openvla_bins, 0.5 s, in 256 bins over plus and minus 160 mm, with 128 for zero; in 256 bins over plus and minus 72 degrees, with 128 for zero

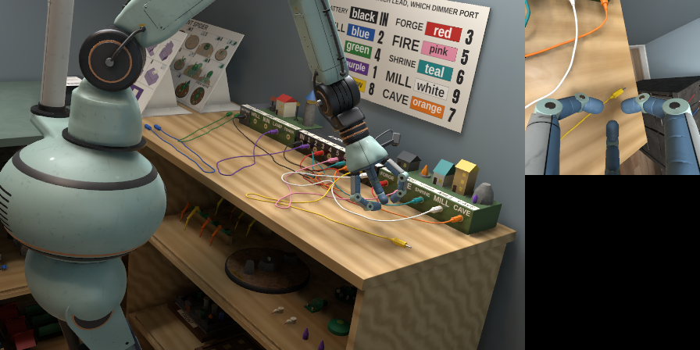R 260 63 1278, 42 91 3, -9 7 -99, 27, tips 0 -22 132, 18 10 133, -19 11 132. Base. Camera 539, 11 -93 -34

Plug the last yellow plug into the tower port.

132 158 123 126 133 132 49 128 128 128 128 128 128 128 128 128 128 128 128
